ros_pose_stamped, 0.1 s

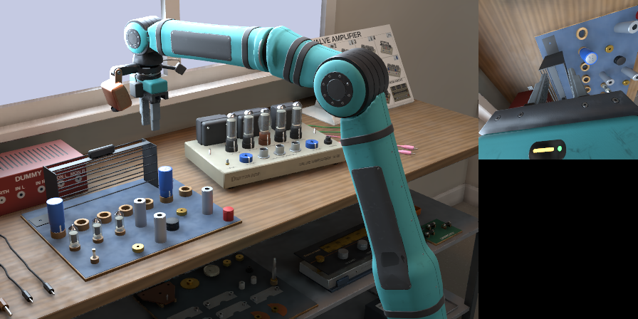R 821 50 188, 0 0 -100, -97 23 0, 39. Camera -352 1100 762, 59 -70 -40, -76 -64 1
pose: {position: {x: 0.8208, y: 0.0500, z: 0.1885}, orientation: {x: 0.622, y: -0.783, z: -0.001, w: 0.001}}
gripper: {position: 0.0386}

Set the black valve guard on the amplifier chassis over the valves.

pose: {position: {x: 0.8384, y: 0.1174, z: 0.1820}, orientation: {x: 0.639, y: -0.770, z: 0.002, w: -0.001}}
